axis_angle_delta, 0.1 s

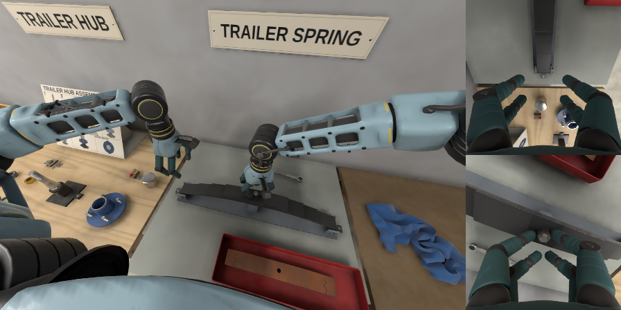R 396 6 131, 0 0 -100, -37 93 1, 21, tips 18 -19 130, 19 19 131, -19 10 128, -19 -10 128. L 380 260 211, 0 0 -100, -100 0 0, 56, tips 19 36 131, 19 -36 131, -19 -36 131, -19 36 131. Base. Camera 129 20 607, 63 15 -76, 23 -97 0

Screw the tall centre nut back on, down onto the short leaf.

right position: 0.0 0.0 0.1; gripper: 2.2; thumb: 0.1 0.0 0.1; index: 0.0 0.1 0.0; middle: 0.0 0.6 0.1; ring: 0.0 -0.6 0.1
left position: 0.0 0.0 0.0; rotation: 0.99 -0.13 0.03 0.1; gripper: 5.7; thumb: 0.0 0.1 0.0; index: 0.0 0.0 0.0; middle: 0.0 0.0 0.0; ring: 0.0 0.0 0.0
base: 0.0 0.0 0.0
